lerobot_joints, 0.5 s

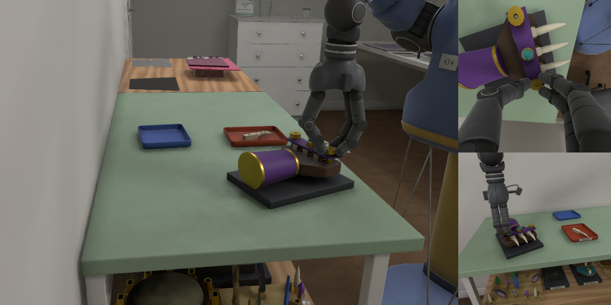R joints 125 8 -118 100 -63 30 20, 721 91 921, 0 0 -100, -94 33 0, 13, tips 0 -18 177, 15 17 178, -15 19 178. Torso joints 512. Camera 1366 750 1225, -49 -80 -34, -86 51 3
{"j1.pos": 124.8, "j2.pos": 8.3, "j3.pos": -117.8, "j4.pos": 100.1, "j5.pos": -62.6, "j6.pos": 29.8, "j7.pos": 19.6, "grip.pos": 9, "thumb_x.pos": 0.0, "thumb_y.pos": -18.3, "thumb_z.pos": 176.7, "index_x.pos": 15.2, "index_y.pos": 16.6, "index_z.pos": 177.8, "middle_x.pos": -15.2, "middle_y.pos": 18.5, "middle_z.pos": 178.1, "t1.pos": 511.6}

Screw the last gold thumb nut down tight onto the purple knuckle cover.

{"j1.pos": 120.0, "j2.pos": 10.3, "j3.pos": -111.2, "j4.pos": 99.4, "j5.pos": -70.2, "j6.pos": 26.5, "j7.pos": 75.0, "grip.pos": 0, "thumb_x.pos": 0.0, "thumb_y.pos": -9.9, "thumb_z.pos": 173.4, "index_x.pos": 15.2, "index_y.pos": 12.5, "index_z.pos": 175.9, "middle_x.pos": -15.2, "middle_y.pos": 12.2, "middle_z.pos": 175.5, "t1.pos": 513.1}
